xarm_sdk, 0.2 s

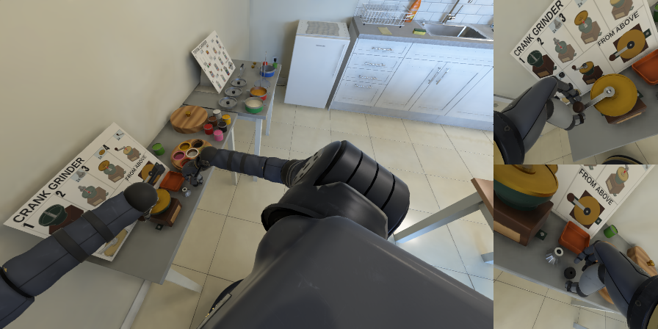R 559 -291 29, 0 0 -100, 95 30 0, 27, tips 15 18 124, 15 76 126, 7 43 71, -10 40 61, -22 40 55. L 520 -52 147, 0 0 -100, -91 -41 0, 25, tips 15 -25 124, 24 -64 125, 6 -67 125, -10 -40 66, -21 -39 60. Base. Camera 95 -61 730, 37 -50 -78, -80 -59 0
right.set_servo_cartesian([559.1, -290.6, 28.9, -180.0, 0.1, 107.6])
right.set_gripper_position(238)
right.move_thumb(14.6, 17.8, 124.4)
right.move_index(15.0, 76.2, 125.8)
right.move_middle(6.6, 43.1, 70.9)
right.move_ring(-9.8, 40.1, 61.4)
right.move_little(-22.1, 39.7, 54.8)
left.set_servo_cartesian([520.4, -51.7, 147.0, 179.8, 0.1, -65.7])
left.set_gripper_position(224)
left.move_thumb(15.5, -25.2, 124.2)
left.move_index(23.6, -64.3, 125.4)
left.move_middle(5.9, -66.7, 125.0)
left.move_ring(-9.8, -40.0, 66.4)
left.move_little(-21.4, -39.0, 59.8)
base.move(0.0, 0.0, 0.0)

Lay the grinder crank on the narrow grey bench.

right.set_servo_cartesian([559.0, -290.3, 61.4, -179.9, 0.1, 107.7])
right.set_gripper_position(241)
right.move_thumb(14.7, 17.8, 124.5)
right.move_index(15.0, 76.3, 125.8)
right.move_middle(6.6, 43.3, 72.7)
right.move_ring(-9.8, 40.1, 63.4)
right.move_little(-20.7, 39.5, 59.4)
left.set_servo_cartesian([520.0, -51.0, 146.8, 179.8, 0.1, -65.7])
left.set_gripper_position(156)
left.move_thumb(15.0, -29.3, 124.2)
left.move_index(23.6, -59.3, 125.4)
left.move_middle(5.9, -62.6, 125.0)
left.move_ring(-9.8, -40.8, 66.0)
left.move_little(-21.2, -39.0, 60.3)
base.move(-0.2, 0.0, 0.0)
